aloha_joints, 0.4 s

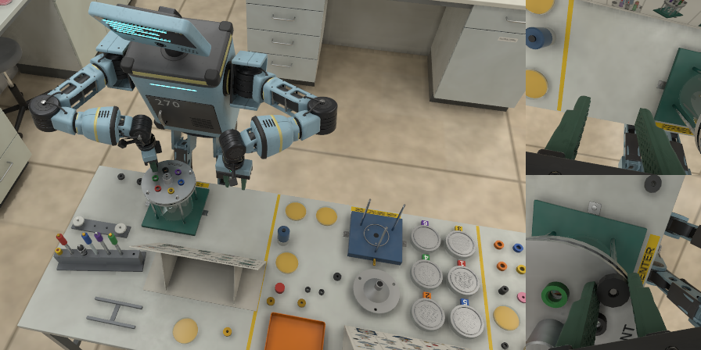R joints 110 25 -101 129 88 -80 166, 297 -64 210, 0 1 -100, -88 -48 0, 29. L joints 127 61 -102 121 -78 91 -121, 389 283 314, 1 0 -100, 0 -100 0, 45. Torso joints 487. Base. Camera 1203 547 1539, -58 -12 -81, -21 98 0
[2.212, 1.073, -1.784, 2.115, -1.357, 1.580, -2.113, 0.41, 1.920, 0.437, -1.760, 2.258, 1.541, -1.393, 2.891, 0.26, 0.487, 0.000, 0.000, 0.000]

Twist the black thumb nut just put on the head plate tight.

[2.211, 1.073, -1.785, 2.115, -1.357, 1.580, -2.113, 0.41, 1.927, 0.439, -1.742, 2.257, 1.563, -1.405, 2.381, 0.38, 0.487, 0.000, 0.000, 0.000]
